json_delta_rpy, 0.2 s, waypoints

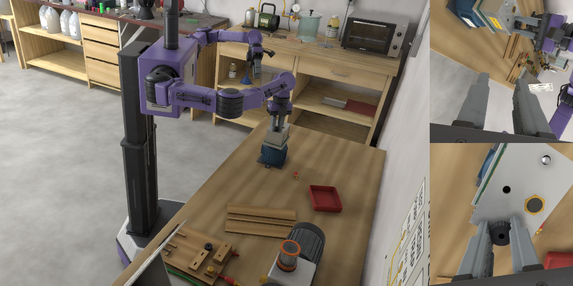R 531 -52 193, 0 -1 -100, 93 36 0, 23. L 416 201 331, 19 -80 -57, 15 -55 82, 30. Base. Camera 451 -1417 934, -11 84 -53, 98 17 6

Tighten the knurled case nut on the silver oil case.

{"right": {"position": {"x": -0.8, "y": 0.5, "z": -0.1}, "rotation": {"roll": 0.5, "pitch": -0.1, "yaw": -33.5}, "grip": 0.00}, "left": {"position": {"x": -0.7, "y": -0.1, "z": 0.0}}}
